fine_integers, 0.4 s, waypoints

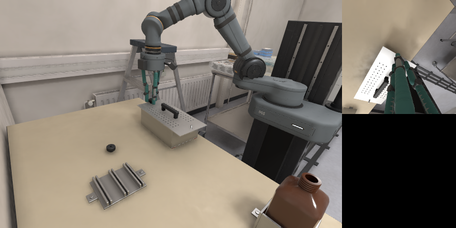R 438 -389 95, 0 0 -100, -26 -96 0, 29. Base. Camera 876 233 409, -60 -66 -45, -76 64 7
43800,-38927,9496,31112,-4158,-53,2910,0,0,0

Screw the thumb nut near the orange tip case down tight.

43790,-39015,9498,29509,-10740,87,23,15,-3,0
